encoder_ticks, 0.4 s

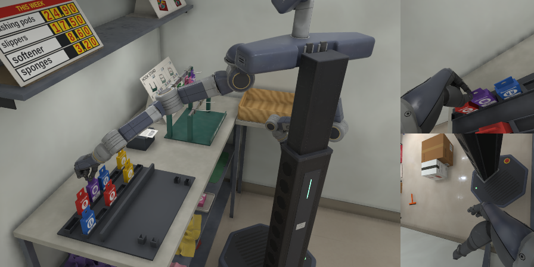R joints -18 -16 -14 90 -15 -109 -73, 147 -228 -21, -10 -90 -43, -49 42 -76, 96, tips 15 -12 123, 21 106 124, 4 106 125, -13 107 122, -28 104 102. L joints 67 67 84 51 -25 -63 -76, 138 815 133, 6 10 -99, -55 -83 -12, 0, tips 15 -42 125, 16 -54 126, 7 -44 68, -9 -40 61, -21 -39 55. Torso joints 671. Base. Camera -965 815 944, 79 -33 -51, -38 -92 1
1843,1869,1893,3069,1873,805,1214,96,15,-12,123,21,106,124,4,106,125,-13,107,122,-28,104,102,2808,2808,3003,2627,1761,1326,1185,0,15,-42,125,16,-54,126,7,-44,68,-9,-40,61,-21,-39,55,671,0,0,2048

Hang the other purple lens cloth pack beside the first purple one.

1843,1869,1893,3068,1873,806,1214,96,15,-12,123,21,106,124,4,106,125,-13,107,122,-28,104,102,2782,2893,2976,2707,1694,1231,1228,0,16,-51,121,18,-45,122,7,-44,64,-10,-41,58,-21,-40,53,672,0,0,2048
